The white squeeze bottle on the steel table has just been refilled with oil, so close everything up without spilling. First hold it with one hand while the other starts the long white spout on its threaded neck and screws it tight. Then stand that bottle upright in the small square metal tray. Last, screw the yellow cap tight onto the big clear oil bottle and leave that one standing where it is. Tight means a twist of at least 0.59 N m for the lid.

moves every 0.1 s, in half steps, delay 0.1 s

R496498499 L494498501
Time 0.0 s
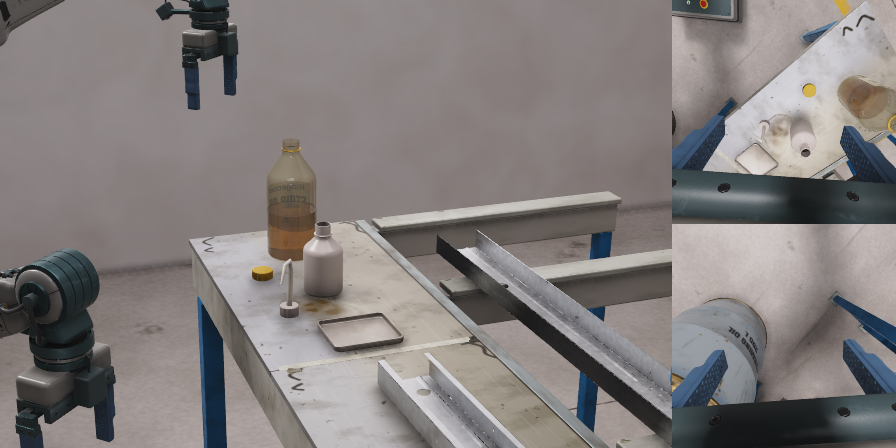C520 R426675529500600500544500590110e350653566 L447620737500600500544500590110e379566797

R498492500 L494492501
R498480500e502478500 L496478501e500472498
R498466500e502464500 L496464501e501456496
R496460499e502458500 L496460501e502452498
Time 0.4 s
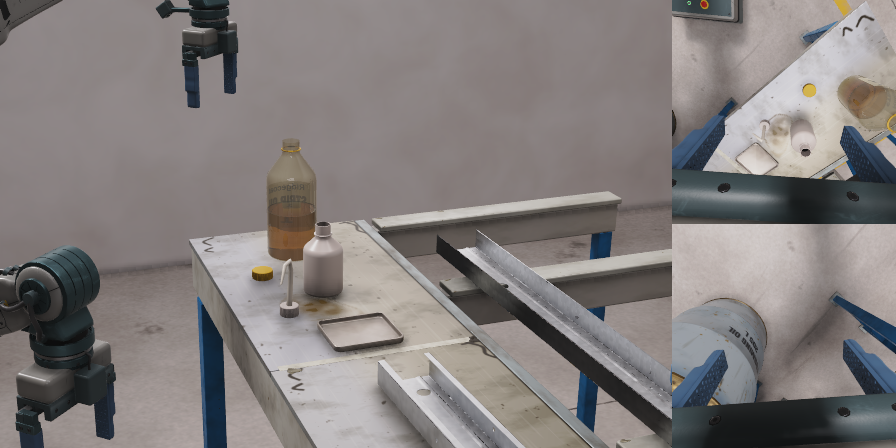C520 R426672529500600500544500590110e350651566 L447617737500600500544500590110e379564797

R494470499e502470500 L494470501e502464498
R496484499
hold
L496498499
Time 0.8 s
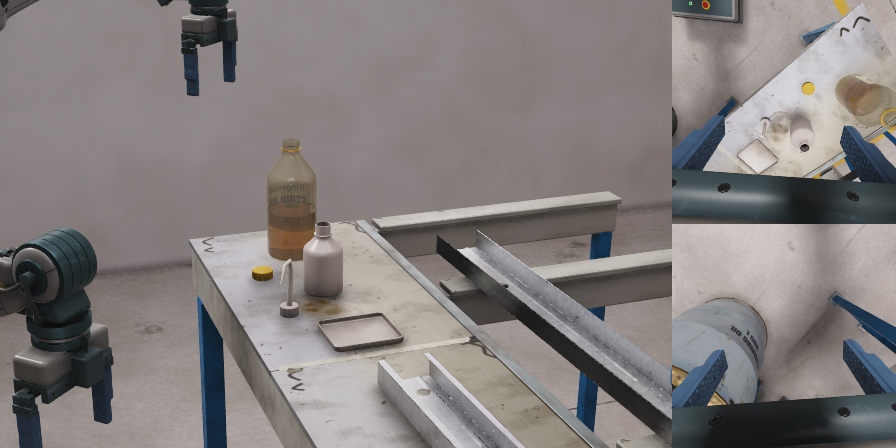C520 R426669529500600500544500590110e350647566 L447613737500600500544500590110e379560797

hold
hold
R496496499500500498500 L494496501500500500460
R497496504499498494500 L496500501498494500460
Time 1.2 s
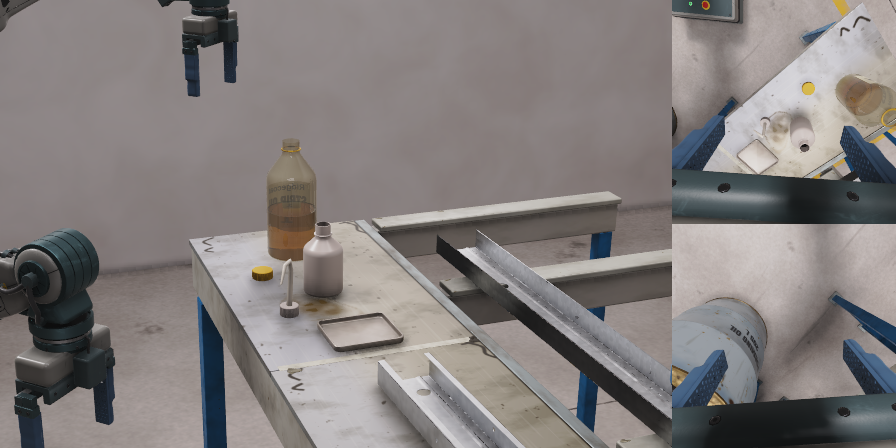C520 R426669529500600500544500590110e350647566 L447614737500600500544500590110e379560797

R501498506498496489500 L498504500496488501460
R505502515498490479500 L504514499494478501500
R510504522498486471500 L509520498489470502470
R513504527497484465500 L511526496487462503500
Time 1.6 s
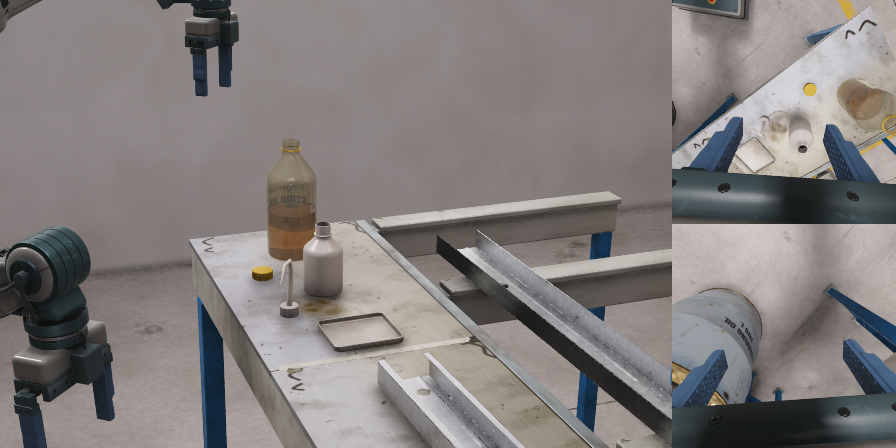C520 R427669531510599499540497592110e347651568 L448616736499600497534503594070e380563798

R512502529498482463500 L513528495485458505500
R512500531498482461500 L515530497487456505500
R510500531496482458500 L515530495487456505500
R510500533496484458500 L516528493487456505500
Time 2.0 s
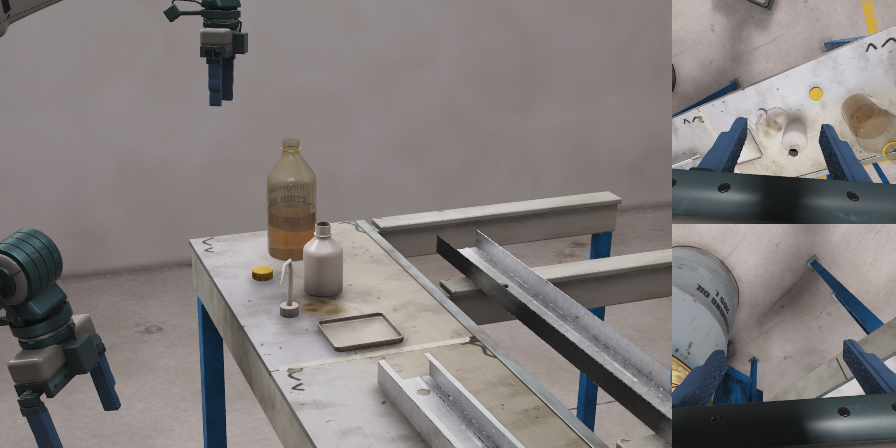C520 R430670537532595500528491595110e340660572 L452621736498599488509512599068e381567798

R510500533496482458500 L516528493485456505500
R509498535496482458500 L517528495485456505500
R509496537496482458500 L517530495485456505500
R506494538496484458500 L519528496487456505500
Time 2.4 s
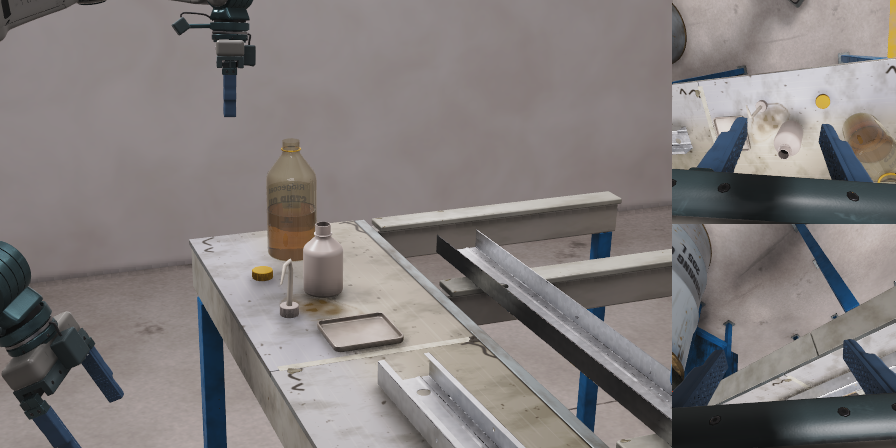C520 R432670543554584502516488598110e331667576 L456627735499598478483521596068e382574798

R504492540496484458500 L518528493487456505500
R502492537496484458500 L520526494487456505500
R502492539496484458500 L518526493487456505500
R502490541496484458500 L519528496487456505500
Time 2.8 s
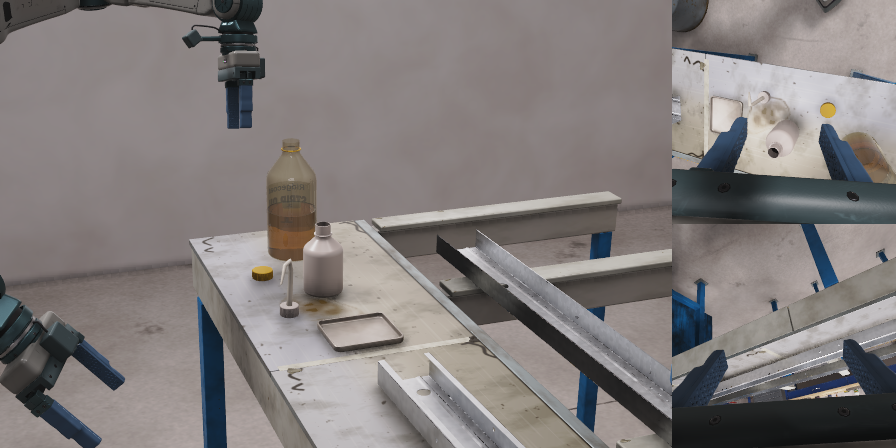C520 R433669549572569506503488599110e321674581 L460632733502596471458527586068e382575798

R499490543496484458500e465518521 L519528496485456505500e500592502
R499488543494484458500e468514516 L521528496485458505500e500600500
R497488544495486456500 L521528496484458507500
R495486546495486456500 L521528496486458507500
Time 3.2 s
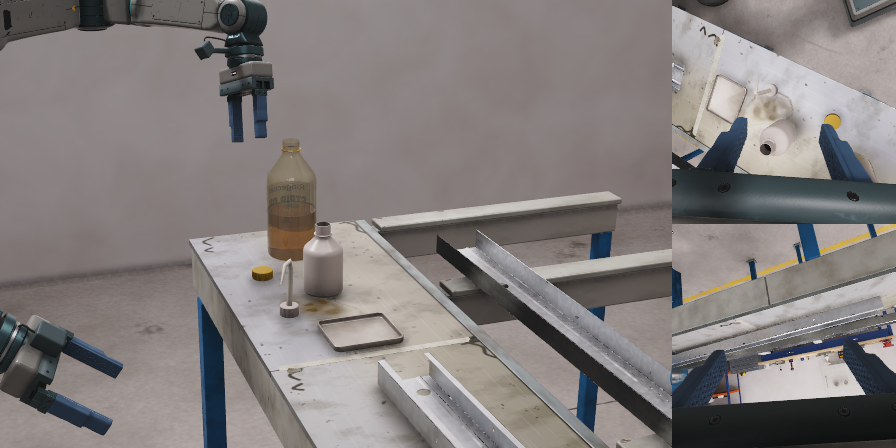C520 R434667557586550512491491599110e313678586 L464637733507593463436532570068e382588798

R491486545497488456500 L520528494486456507500
R491482543497488456500 L520526494487456505500
R491484541496490460500 L521526496485456505500
R491486535497494467500 L521526498485456505500
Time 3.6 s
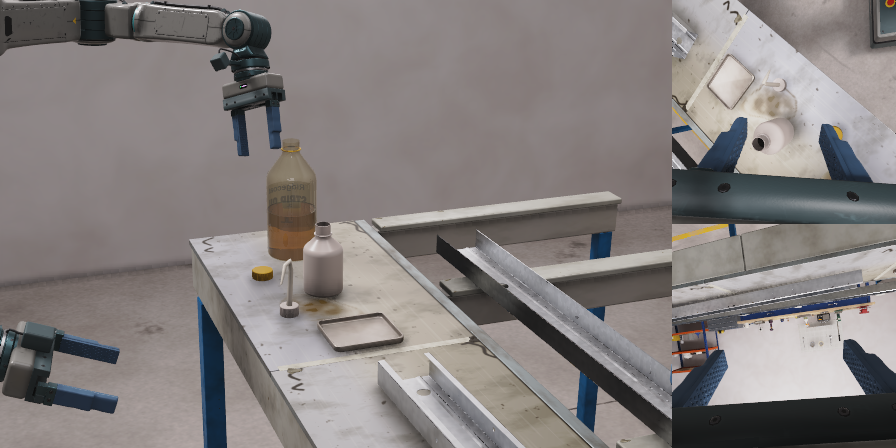C520 R433665565595527518482497598110e304681593 L469643732513590458419534548068e382592798

R493490525499496477500 L523526499484456507500
L523526499484458507500
R497496505499498494500 L523526499484458507500
L522526501484458507500
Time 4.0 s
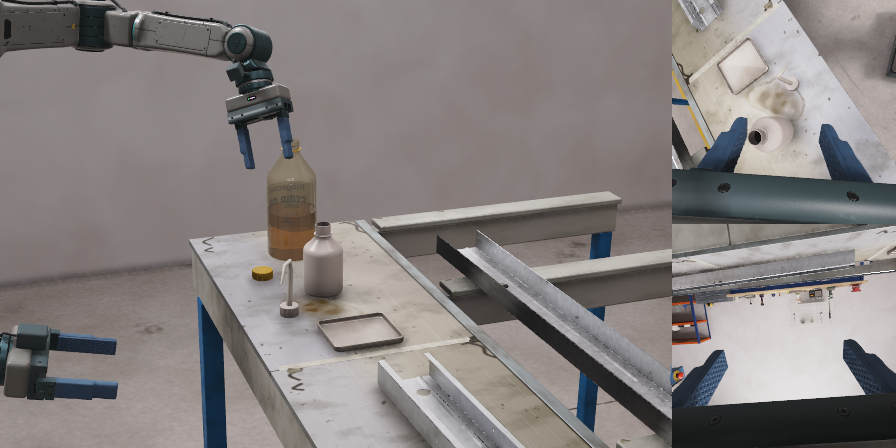C520 R432664568597518519480500598110e302682596 L473648732520587454409534523068e381597798

L520526500484456507500
L520524500484456507500
L520524502482456507500
L520526504482458507500
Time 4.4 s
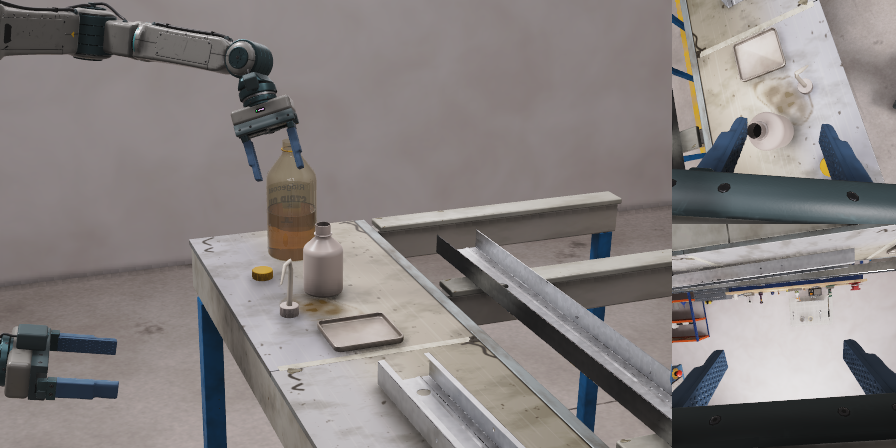C520 R432664568597517519480500598110e302682596 L478653732529583452405530495068e380601798

L522526504482458507500
L520526504482458507500
L520524504482458507500
L519524506482458507500
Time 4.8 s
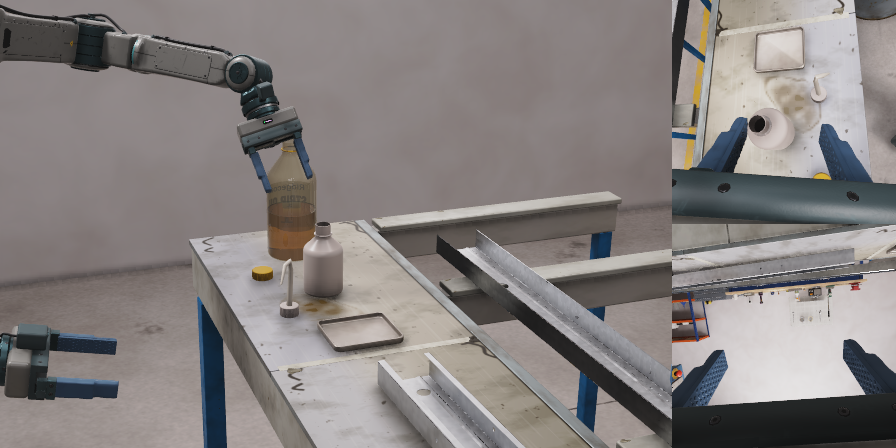C520 R432664568597517519480500598110e302682596 L482658733537579452408524469068e379606797

L519524508482458507500
L516524510482458507500
L516526510480458506500
L516524512480458506500
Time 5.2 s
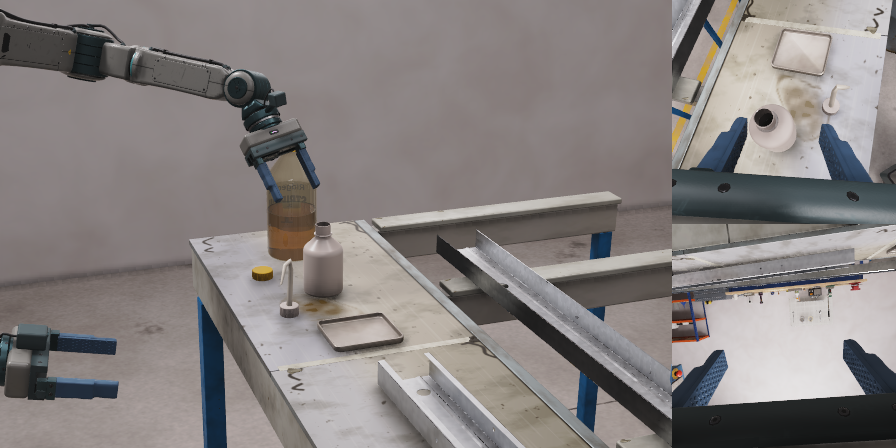C520 R432664568597517519480500598110e302682596 L485663734546576454418516445068e378611796

L518524512478460506500
L516522512480460506500
L514520511481464504500
L511516508485470503500
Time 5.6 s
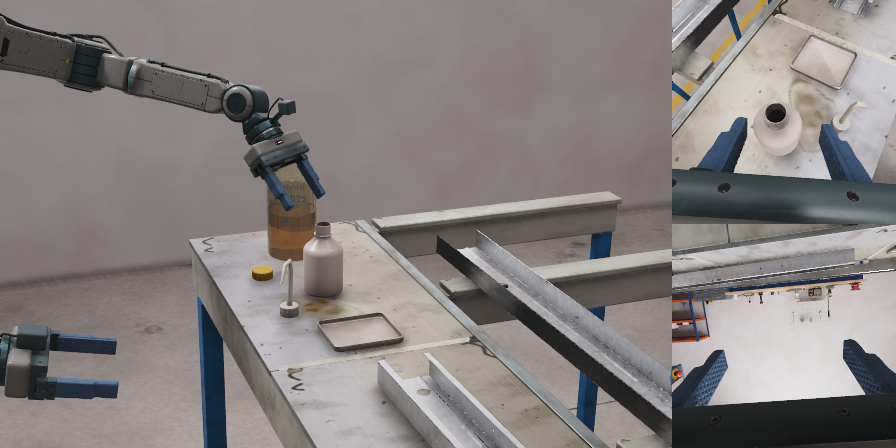C520 R432664568597517519480500598110e302682596 L489668736554572456433505426068e376616795

L507510508489478502500
hold
hold
hold
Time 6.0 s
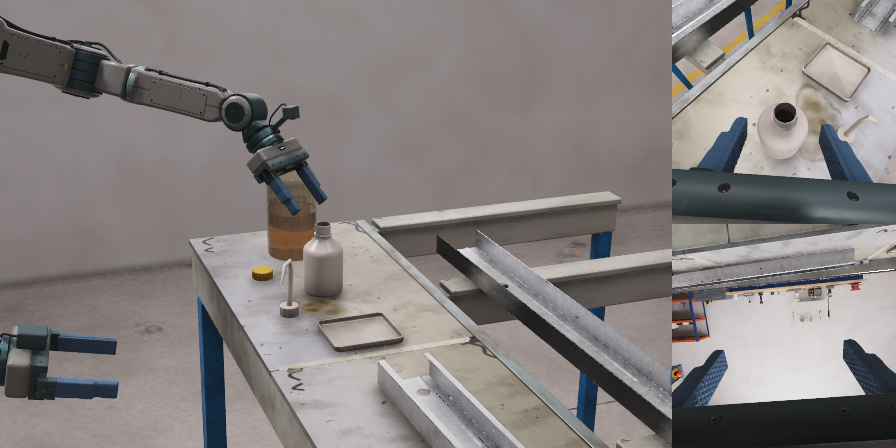C520 R432664568597517519480500598110e302682596 L490669737557571458441500419068e376618795

L496496499500500500500
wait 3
R496496499 L496494499
R494496499 L494492499
hold
hold
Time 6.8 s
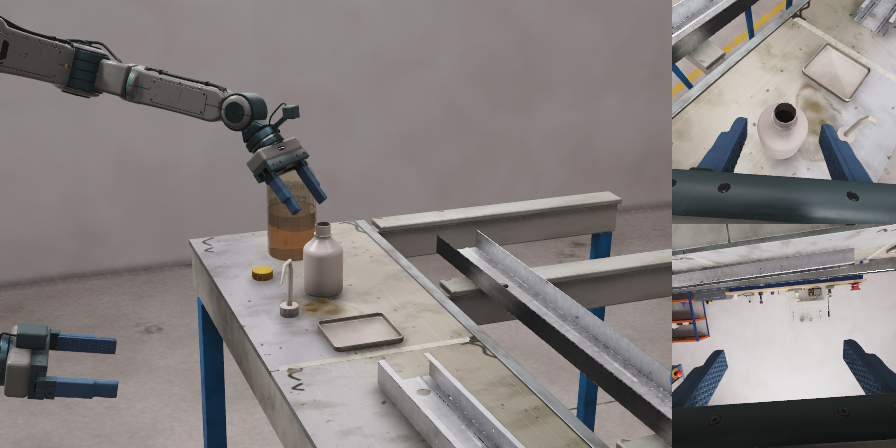C520 R432664568597517519480500598110e301682596 L490669737557571458441500419068e376617795

R496496499 L494496499
hold
hold
L503504495
L510512490
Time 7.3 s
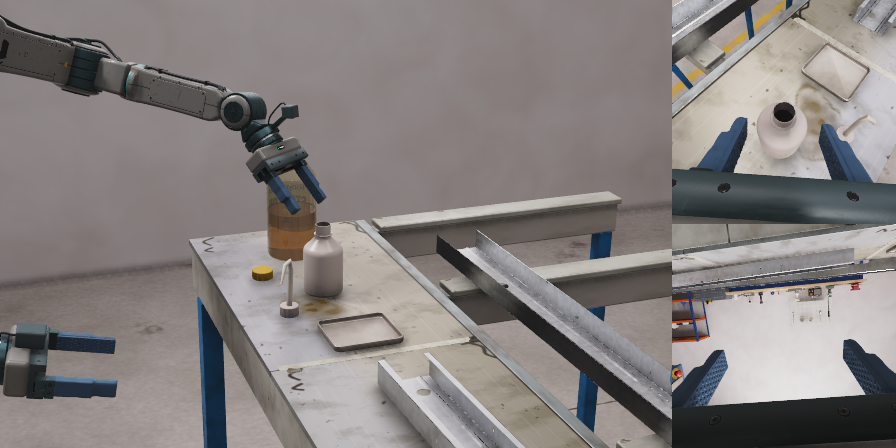C520 R432664568597517519480500598110e301682596 L490669737557571458441500419068e376617795

L520524482
L525530477
L526530475
L521528478
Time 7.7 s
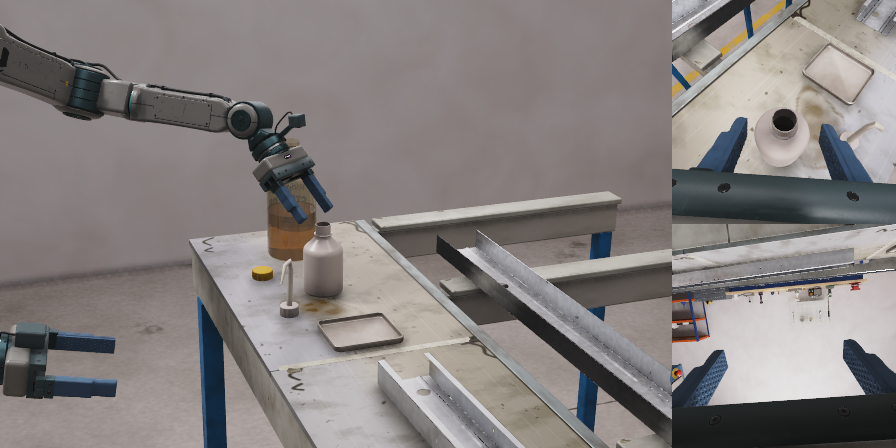C520 R432664568597517519480500598110e301682596 L494674734557571458441500420068e377631787

L515520485
L510512490
L505504495
hold
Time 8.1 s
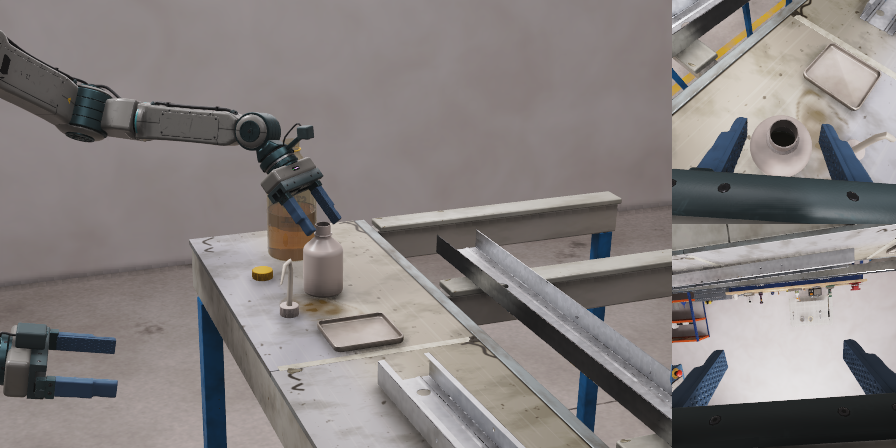C520 R432664568597517519480500598110e301682596 L497678732557571458441500420068e379637782

hold
L496496499500500500460
L496496499500500500460
L496496499500500500460
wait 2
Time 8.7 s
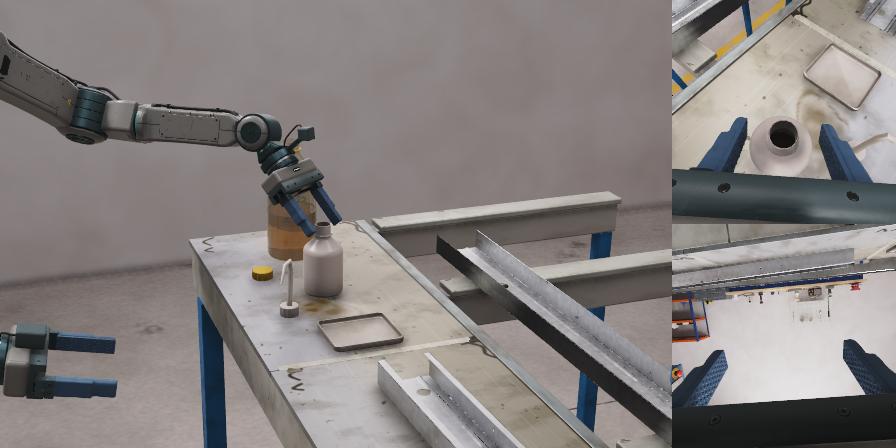C520 R432664568597517519480500598110e301682596 L497678732557571458441500420047e379637782

L498496500500500500460
L498496500500500500472
hold
hold
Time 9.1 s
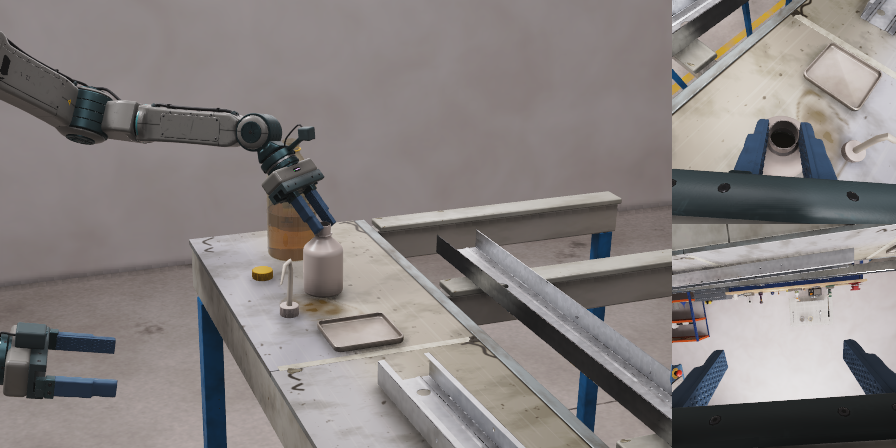C520 R432664568597517519480500598110e301682596 L497678732557571458441500420028e379637782

hold
L496496499
hold
hold
L496490499
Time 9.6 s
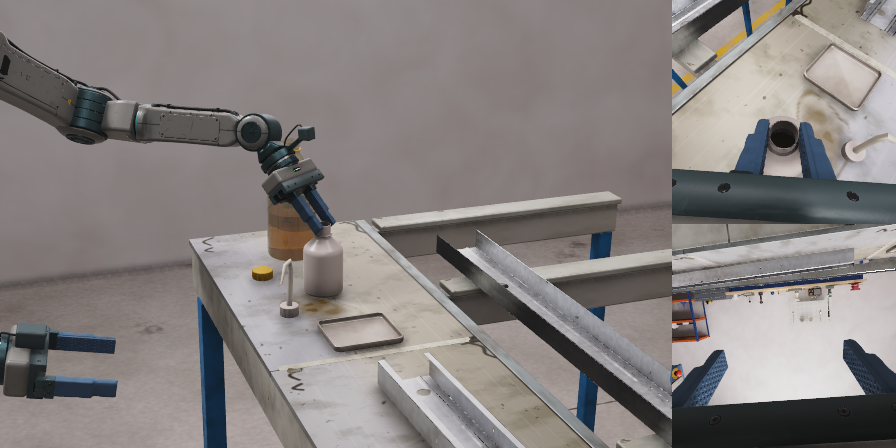C520 R432664568597517519480500598110e301682596 L497678732557571458441500420027e379637782

L496480497
L498468491
L500458480500502500500
L503452456500506498500
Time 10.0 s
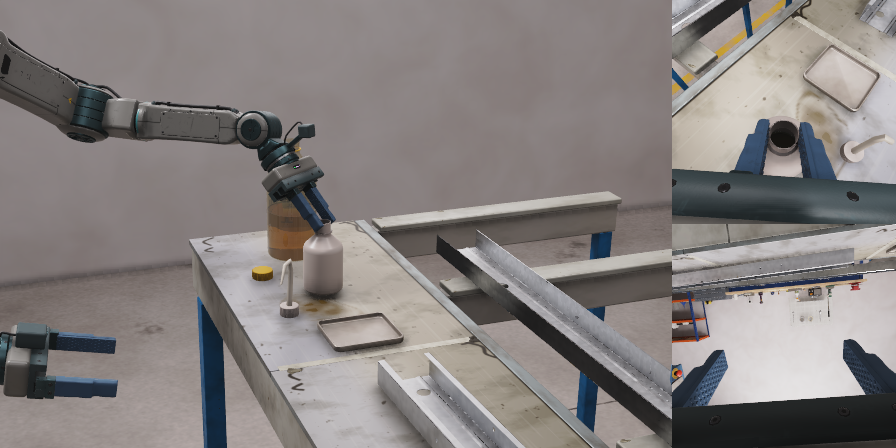C520 R432664568597517519480500598110e301682596 L497675731557571458441500420027e380636782

L508452432500512500500
L512460404500516498500
L512468384500518500500
L509474369498520500500
